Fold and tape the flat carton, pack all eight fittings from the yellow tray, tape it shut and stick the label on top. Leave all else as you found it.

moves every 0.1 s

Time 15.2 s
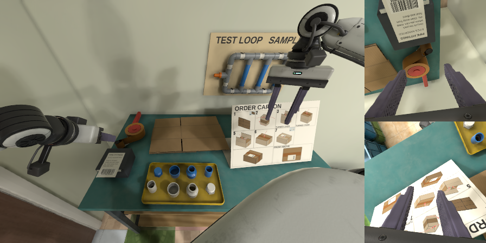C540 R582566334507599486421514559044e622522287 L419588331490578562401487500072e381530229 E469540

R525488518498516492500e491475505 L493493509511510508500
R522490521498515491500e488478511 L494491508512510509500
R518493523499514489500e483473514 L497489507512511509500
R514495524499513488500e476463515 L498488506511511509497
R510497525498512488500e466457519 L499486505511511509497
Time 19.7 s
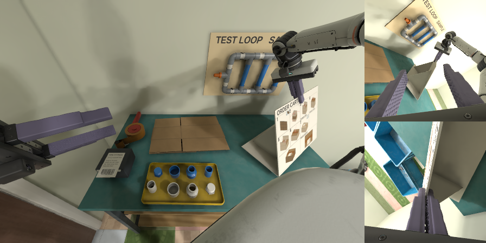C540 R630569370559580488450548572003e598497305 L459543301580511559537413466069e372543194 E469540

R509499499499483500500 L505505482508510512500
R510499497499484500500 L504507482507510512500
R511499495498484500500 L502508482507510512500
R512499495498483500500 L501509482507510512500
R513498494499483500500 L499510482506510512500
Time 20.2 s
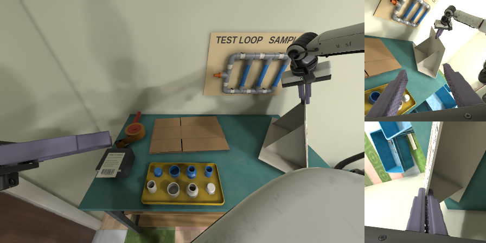C540 R635570369560580506430548553003e607495292 L461546292586522547546428449069e372542192 E469540

R515498492500483500500 L498510482506510513500
R517498490499483499500 L496510482506511513500
R517499489499483499500 L495511481507511513500
R517499490499483500500 L493512482506511514500
R517498489499484500500 L492513481506511514500
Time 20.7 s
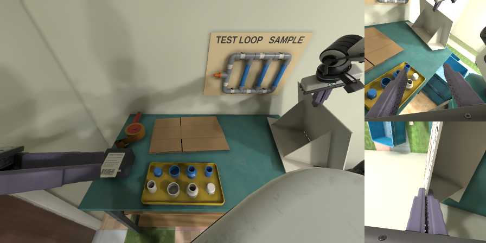C540 R645570364553580528415548523003e614493273 L459553281586540532550449430069e372540191 E469540

R517499488499484499500 L490513482505511513500
R516501489499484499500 L488513482505511513500
R512507492499488499500 L486512483504511513500
R508513495500493499500 L487510485503510512500
R503514498 L491506492502506507500
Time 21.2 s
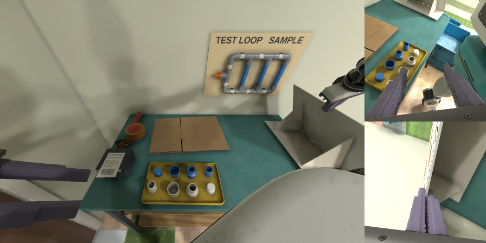C540 R652573359544580541412548501003e617495261 L452560271579558520545468416069e372538190 E469540

R501509499 L497502497
R499504499499500500500
hold
R500501499
hold
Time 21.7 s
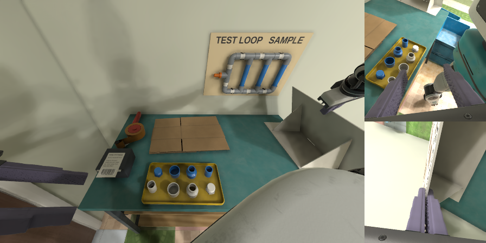C540 R652575359544580541413548500003e618495261 L452560271578560519544469415069e372538190 E469540

R500502499500499500533
hold
hold
R500501501
hold
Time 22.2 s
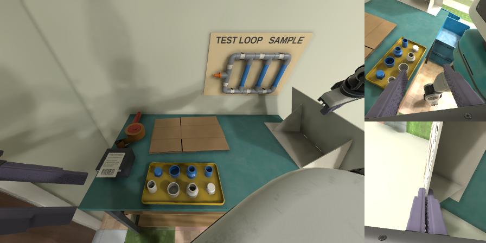C540 R653575359544579542413549500003e618495261 L452560271578559519544469416069e372538190 E469540

hold
hold
hold
R499498499
R495490495
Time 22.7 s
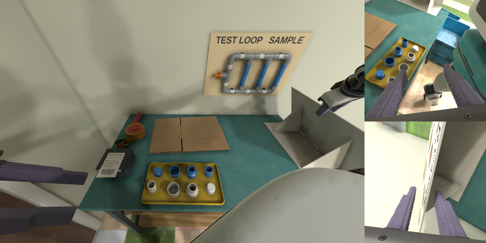C540 R652576359544580542413548500036e618495261 L452560271578559519544469416069e372538190 E469540

R490481491
R487477488
R487477488e498498482
R488478488e503506481
R489480489e504508484
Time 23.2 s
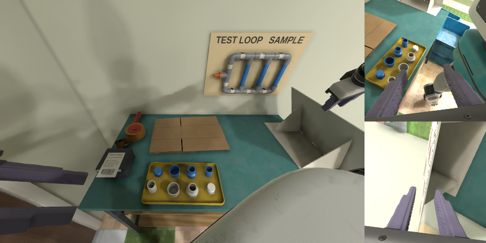C540 R646564353544579542413549500036e616493251 L452560271578559519544469416069e372538190 E469540

R493488494e503505491 L500500500
R498496498
hold
hold
B500500501
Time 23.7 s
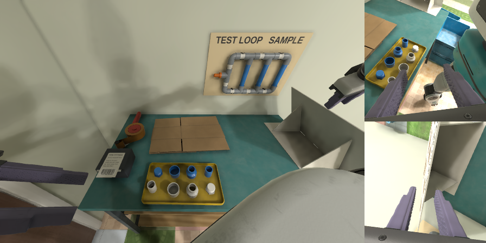C540 R644561351544580542413548500036e617494249 L452560271578559519544469416069e372538190 E469540

B501500509
B504500524
R498500501 B507500541
R497500502 B510500554
L499500500 B511501562
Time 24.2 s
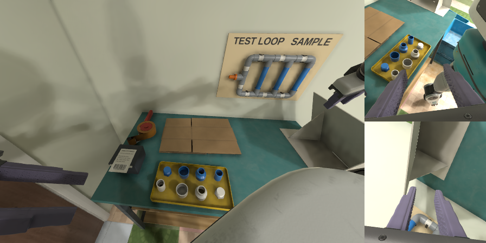C540 R644561351544580542412548500036e616494252 L452560271578560519544469416069e372538187 E469540

R500500501 B511501566
R500499500 L499500499 B510501564
B509500557
B508500545
L501500500500500501500 B505500530
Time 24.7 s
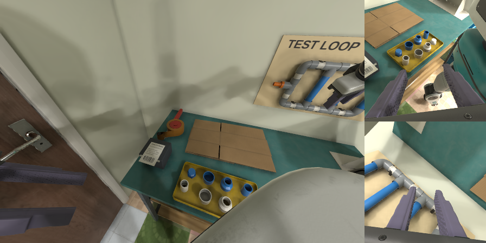C540 R644561352544580541413549500036e617494250 L451560270578559519544469416069e372538189 E469540

R501500499 B502500513
R502500498 L502500500
hold
hold
hold
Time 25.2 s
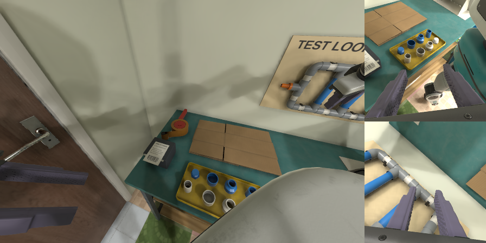C540 R644561351544580542413548500036e617494249 L452560271578560519544469416069e372538190 E469540

hold
hold
R493508502503505505526e508513501
R485515504505511511500e512519503
R483519505506512513500e509514505
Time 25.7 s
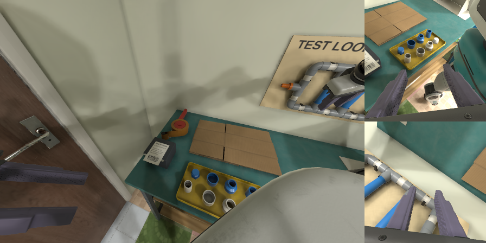C540 R640565352540582542408539511044e620498250 L452560271578560519544469416069e372538190 E469540

R483518504506512513500e505508505
R482518504507512513500e504507504
R483518505507513512500e504508504
R483517505506512512500
R483517505506512513500
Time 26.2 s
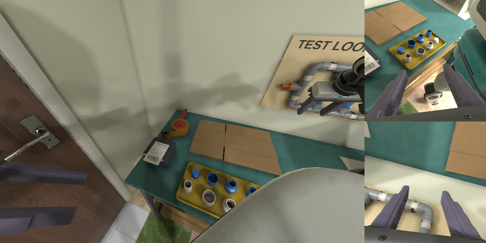C540 R631575355530585544408514536062e622503252 L452560271578560519544469416069e372538190 E469540

R483517505506512513500
R483517505506512513500
R483518505507512513500
R483517505507512512500
R483516505506512512500
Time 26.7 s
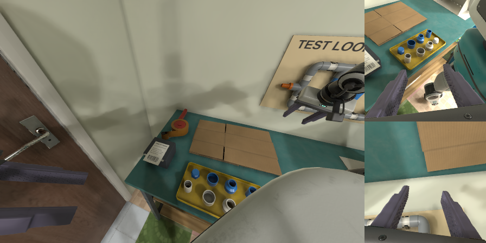C540 R621584357520585548419487557062e624507254 L452560271578560519544469416069e372538190 E469540

R482517505506512513500
R482516506506513513500
R482515506506513512500
R482515506506512512500
R481515507506513512500
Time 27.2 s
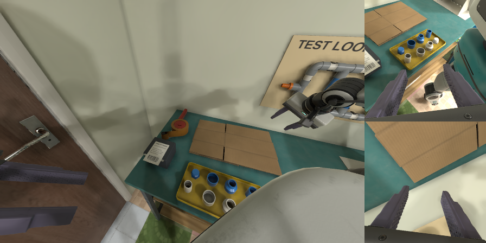C540 R611593361512583554441462571062e626511257 L452560271578560519544469416069e372537190 E469540

R480514508506513512500
R480513508506513512500
R479512509506513512500
R478511509505514512500
R478511510505514512500
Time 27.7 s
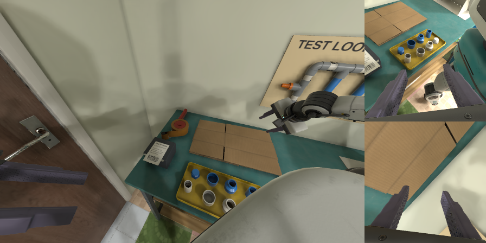C540 R600600365508580560471444578062e628519263 L452560271578560519544469416069e372538190 E469540

R477511510505514512500
R477510510505514512500
R476509511505514511500
R475508511504515511500
R474508512504515512500
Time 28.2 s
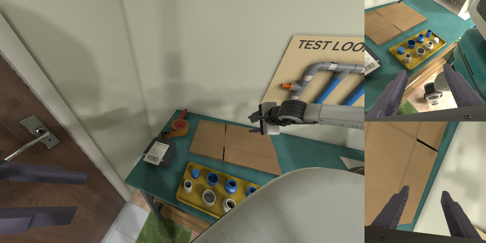C540 R586605371508576564506435576062e628527273 L452560271578560519544469416069e372537190 E469540

R474508512504515511500
R473507513504515511500
R473506513503515511500
R472505514503515511500
R471505514503515511500
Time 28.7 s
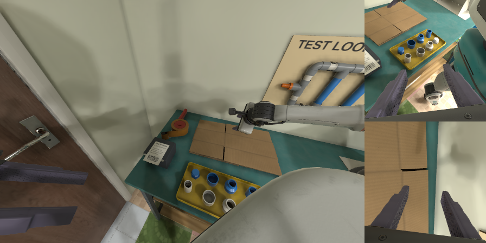C540 R571609379511574566540436565062e622535290 L452560271578560519544470416069e372537190 E469540

R471505514503515511500
R470504514502515511500
R469503515502515511500
R468502516502515511500
R468502516502515511500
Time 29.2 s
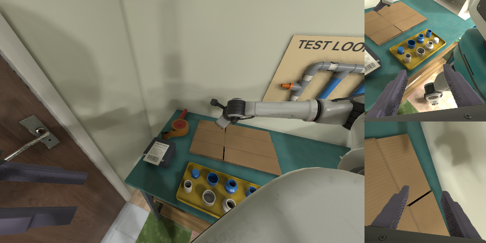C540 R554611387515574565570445546062e610541308 L452560271578560519544470416069e372537190 E469540

R467502516502515510500e469507530
R467502516501515510500e468504528
R467501516501515511500e467504525
R467501516501515511500
R466501516501515511500
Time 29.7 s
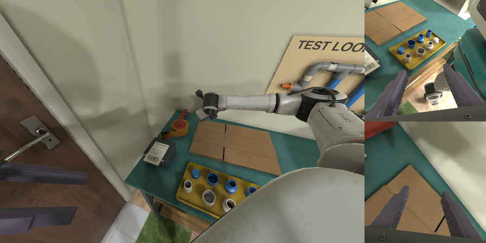C540 R536612396518576562589461522062e592545322 L452560271578560519544470416069e372538190 E469540

R466501517501515510500
R466501517502515510500
R466501516502515511500
R466501516501515511500
R466500517501515511500
